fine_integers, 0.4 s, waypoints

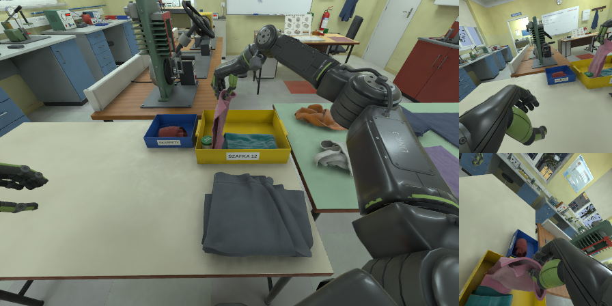R 664 -256 255, 19 10 -98, 59 78 20, 3, tips 15 40 123, 21 58 126, 4 57 125, -13 52 122, -28 54 109. L 478 258 209, 13 -48 -87, -97 11 -20, 42, tips 15 -18 125, 21 -75 126, 4 -75 125, -13 -76 122, -28 -78 109. Base. Head -24 42. Camera 99 -33 530, 68 -30 -67, -41 -91 0
66421,-25620,25491,9568,28275,2397,280,1533,3971,12325,2149,5760,12554,373,5742,12532,-1267,5173,12176,-2773,5355,10924,47778,25808,20851,18324,-21646,6845,4228,1518,-1796,12452,2093,-7522,12559,396,-7526,12546,-1253,-7564,12158,-2761,-7769,10916,0,0,0,-4172,7321

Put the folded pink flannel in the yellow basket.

61476,-37707,16059,7726,27569,4898,0,1725,5542,11706,2008,4776,12226,375,5357,12363,-1264,5195,12169,-2769,5351,10925,47750,25753,20875,18323,-21644,6848,4193,1543,-1782,12453,2090,-7528,12556,399,-7533,12542,-1250,-7571,12155,-2761,-7786,10915,-2,-4,-1,-4170,7321
